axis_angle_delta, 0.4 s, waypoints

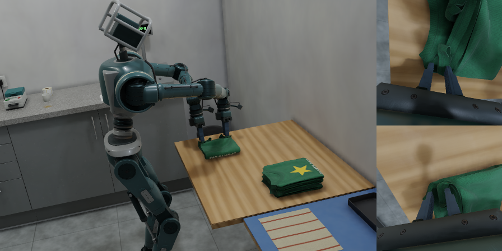R 485 -17 40, -5 -22 -97, 1 -98 22, 25. L 350 -22 40, 5 -21 -98, -1 -98 21, 25. Base. Camera -45 -1960 970, 16 91 -39, 97 -22 -11

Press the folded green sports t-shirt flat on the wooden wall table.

right position: 0.0 1.0 0.2; rotation: 1.00 -0.04 -0.04 6.0
left position: 0.0 1.0 0.2; rotation: 1.00 -0.03 0.08 5.8
base: 0.0 0.0 0.0
